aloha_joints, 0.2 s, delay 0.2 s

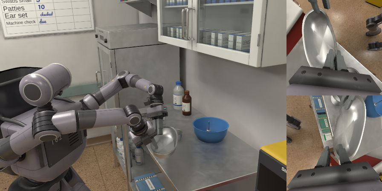R joints 124 -5 -124 56 -26 59 -92, 530 90 1010, 11 46 -88, 69 60 40, 29. L joints -46 123 51 96 -47 60 -81, 493 251 994, 25 -51 -82, -91 18 -39, 11. Torso joints 273. Camera 937 -738 1558, -43 84 -33, 90 44 -6
[-0.799, 2.150, 0.899, 1.682, -0.815, 1.039, -1.420, 0.12, 2.164, -0.087, -2.171, 0.974, -0.446, 1.037, -1.610, 0.31, 0.273]

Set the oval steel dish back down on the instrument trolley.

[-0.818, 2.211, 0.892, 1.635, -0.809, 0.990, -1.360, 0.00, 2.256, -0.038, -2.115, 0.911, -0.440, 1.211, -1.610, 0.74, 0.273]
